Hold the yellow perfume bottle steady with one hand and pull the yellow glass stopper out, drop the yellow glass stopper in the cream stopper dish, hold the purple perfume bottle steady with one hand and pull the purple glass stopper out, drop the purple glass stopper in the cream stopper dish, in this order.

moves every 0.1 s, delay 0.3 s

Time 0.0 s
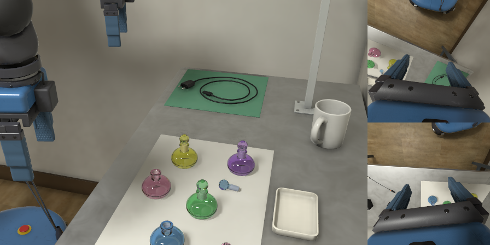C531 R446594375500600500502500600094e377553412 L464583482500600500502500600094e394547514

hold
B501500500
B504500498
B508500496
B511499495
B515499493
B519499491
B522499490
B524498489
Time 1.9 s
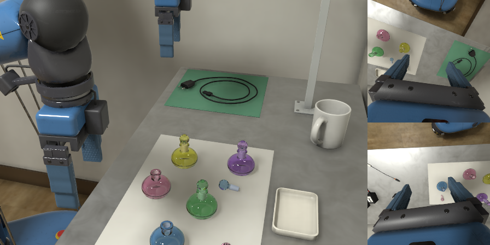C531 R469594359500600500513500599094e406553403 L500583463500600500513500599094e436547502

B535498484
B533498484
B532498485
B530498486
B527498487
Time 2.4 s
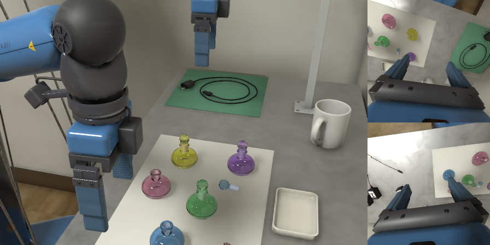C531 R481594349500600500520500598094e421553397 L518583451500600500520500598094e457547494

B525499488
B522499490
B519499492
B515499493
B511500494
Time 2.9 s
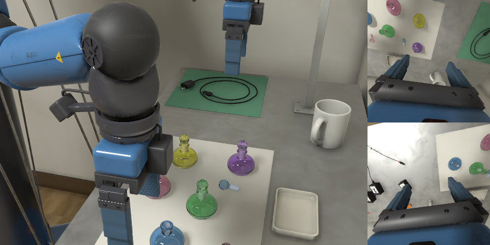C531 R490594340500600500525500597094e432553391 L532583440500600500525500597094e473547487

B508500496
hold
hold
hold
hold
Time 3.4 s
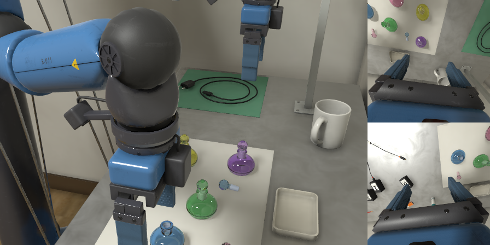C531 R493594336500600500527500596094e436553389 L538583435500600500527500596094e479547484

hold
hold
R502502514501496499460 L494508502499496504482
R503503530501492497460 L488515505497492508500
R503504540501489495460 L485518507496489510500
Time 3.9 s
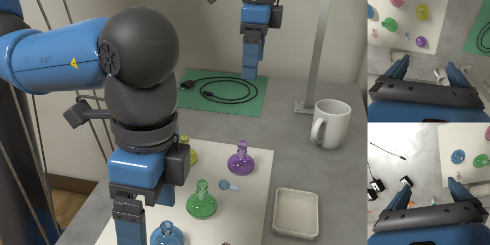C531 R493594337500600500527500596094e436553389 L538582436500600500527500596094e478547484

R503505544502487494500 L484518507495487511500
R503505543503485494460 L484517506495486512500
R504505539503485494464 L486515504495486512500
R504505536503485493500 L487515503496487512500
R504505534504484493500 L488514502496487512500
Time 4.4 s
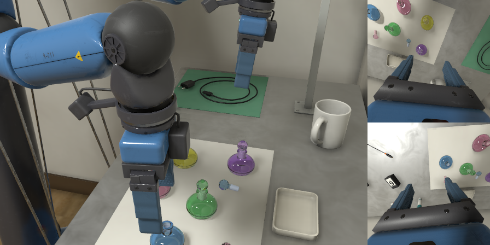C531 R495596355507600503508496600065e426555400 L531591438484598492508510599076e476549489

R504505533503484493500 L488513501495486512500
R503504533503485494500 L489512502495486512500
R502504533503485494500 L489512503495487512500
R503504532503485493500 L489511502495487512500
R503505532503485493500 L489512501495486512500
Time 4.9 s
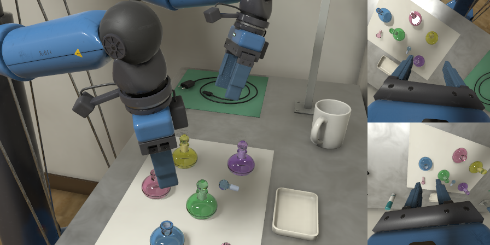C531 R497599374517598512478492597037e417556406 L524599439466591477479517596076e475551494

R503506532503484494500 L490512500495486512500
R503506532503484494500 L490512500495487512500
R503506533503485493500 L490512500495487512500
R503506534503485493500 L489513501496487512500
R502506535503485494500 L490513501496486512500
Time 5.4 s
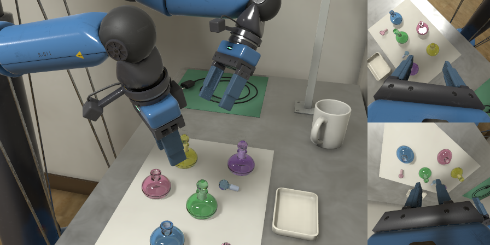C531 R499602392523594523449492586037e410555408 L518605440455579458451517585076e472552498

R502507537503485494500 L490513499495486512500
R504509539503485493500 L489515499495487512500
R504513542503485493500 L488517498495487511500
R504515543503486494500 L488518497496487511500
R504517534502490496500 L489519495497489509500
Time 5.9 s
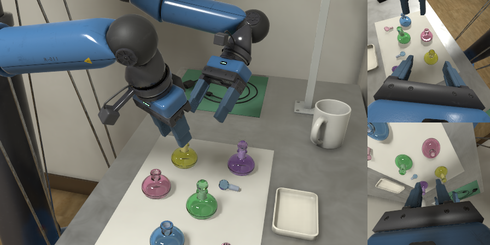C531 R500606412526590535426496567037e406555407 L513613440451563439428509568076e469553501

R504516524501495498500 L491517493497492506500
R502510512501498499500 L494510495498496503500
R501503503 L498503498500499501500
L500500500
hold
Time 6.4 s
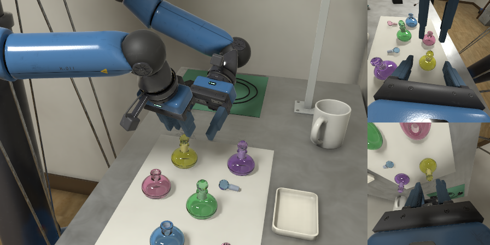C531 R502614430526587542415500552037e408555405 L507622437455550426415500552076e467554502

L499502499
R500502500 L495511492
R500506501 L491520486
R501510502 L490520485
R502513503 L492516488500500499460
